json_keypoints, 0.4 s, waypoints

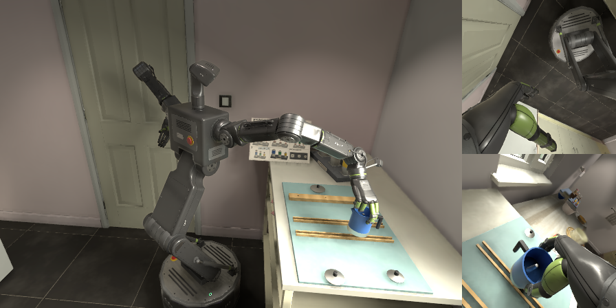R 197 -780 151, 0 1 -100, -56 -83 0, 72, tips 15 4 124, 23 91 125, 6 90 125, -10 43 56, -22 42 51. L 25 378 162, -88 -37 -30, -21 -25 94, 96, tips 15 12 123, 21 -106 124, 4 -106 125, -13 -107 122, -28 -104 102. Base. Camera -764 -1014 785, 64 64 -42, 71 -70 2
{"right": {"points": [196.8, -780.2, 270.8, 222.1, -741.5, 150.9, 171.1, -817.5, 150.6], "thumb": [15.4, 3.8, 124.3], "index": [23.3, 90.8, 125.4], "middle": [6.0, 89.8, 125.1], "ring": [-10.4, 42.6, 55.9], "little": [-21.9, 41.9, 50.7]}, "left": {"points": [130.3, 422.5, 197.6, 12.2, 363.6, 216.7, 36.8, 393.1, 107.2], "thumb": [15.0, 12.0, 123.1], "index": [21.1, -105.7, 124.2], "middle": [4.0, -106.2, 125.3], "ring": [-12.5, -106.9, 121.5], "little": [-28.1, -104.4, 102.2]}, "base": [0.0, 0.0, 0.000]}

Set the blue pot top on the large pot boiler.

{"right": {"points": [215.7, -765.3, 282.5, 227.8, -727.9, 162.8, 205.5, -801.1, 162.2], "thumb": [15.4, 15.4, 124.3], "index": [23.1, 85.9, 125.6], "middle": [6.1, 83.0, 124.3], "ring": [-10.6, 42.9, 55.8], "little": [-21.4, 41.7, 50.9]}, "left": {"points": [130.3, 422.8, 197.3, 12.3, 363.9, 216.6, 36.7, 393.4, 107.1]}}
